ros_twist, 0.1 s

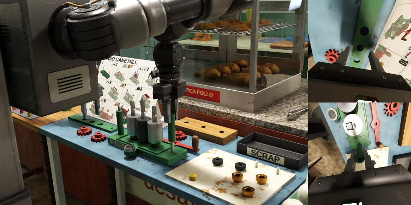R 413 -175 153, 0 -1 -100, 100 -2 0, 24. L 473 330 48, 0 0 -100, 100 0 0, 57. Base. Camera -442 -908 557, 69 65 -30, 67 -74 -5

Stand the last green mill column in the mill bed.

right_twist: {linear: {x: -0.002, y: -0.001, z: -0.094}, angular: {x: 0.00, y: 0.00, z: 0.00}}
right_gripper: {position: 0.000}
left_twist: {linear: {x: 0.000, y: 0.000, z: 0.000}, angular: {x: 0.00, y: 0.00, z: 0.00}}
left_gripper: {position: 0.057}
cmd_vel: {linear: {x: 0.000, y: 0.000}, angular: {z: 0.00}}
